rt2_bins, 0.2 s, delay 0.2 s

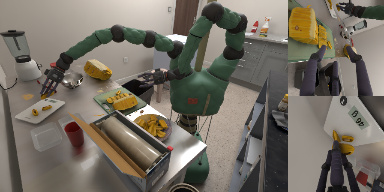R 337 -942 906, 62 -38 -69, -58 36 -73, 28. L 170 -396 937, 0 -96 -28, 0 -28 96, 61. Camera 1059 -299 1381, -85 -7 -53, -9 100 2

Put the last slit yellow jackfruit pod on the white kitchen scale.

0 130 120 110 128 128 128 199 128 128 128 128 128 128 103
